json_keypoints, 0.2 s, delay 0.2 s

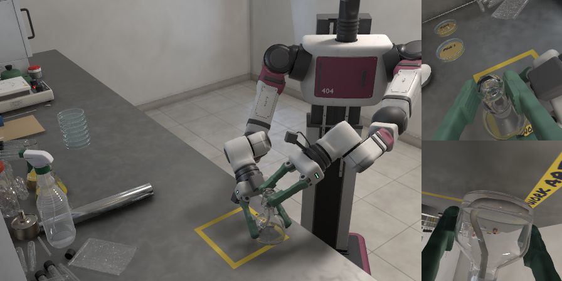R 627 -196 934, 68 45 -57, -56 83 0, 71. L 624 -197 1025, 46 -74 -48, -85 -53 0, 28. Camera 1416 -149 1597, -86 -19 -47, -19 98 -6
{"right": {"points": [544.7, -250.3, 1002.0, 652.2, -233.6, 933.8, 601.6, -157.9, 933.4]}, "left": {"points": [567.9, -107.7, 1083.2, 603.2, -209.6, 1025.3, 644.0, -184.2, 1025.3]}}

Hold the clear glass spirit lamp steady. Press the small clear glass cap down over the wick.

{"right": {"points": [544.9, -251.7, 998.4, 649.1, -230.6, 929.8, 604.6, -163.5, 930.0]}, "left": {"points": [569.3, -104.8, 1081.4, 616.0, -199.6, 1023.5, 633.7, -188.5, 1023.5]}}
